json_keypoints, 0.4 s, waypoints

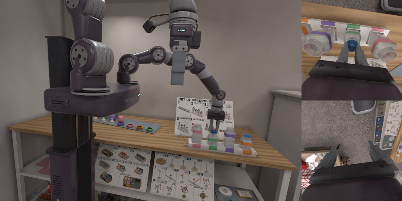R 331 -248 440, 0 0 -100, 0 100 0, 94. L 567 337 124, 1 8 -100, -100 9 0, 23. Base. Camera 336 -678 455, -16 97 -17, 98 18 5
{"right": {"points": [331.4, -247.8, 559.7, 331.2, -304.8, 439.7, 331.2, -190.8, 439.6]}, "left": {"points": [566.7, 328.4, 243.4, 545.9, 339.5, 123.7, 589.1, 335.4, 123.7]}, "base": [0.0, 0.0, 0.000]}

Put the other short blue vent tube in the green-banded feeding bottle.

{"right": {"points": [331.7, -247.3, 559.8, 331.6, -304.3, 439.8, 331.6, -190.3, 439.8]}, "left": {"points": [565.6, 329.6, 240.6, 532.2, 340.3, 120.8, 600.7, 334.6, 120.9]}, "base": [0.1, -0.1, 0.000]}
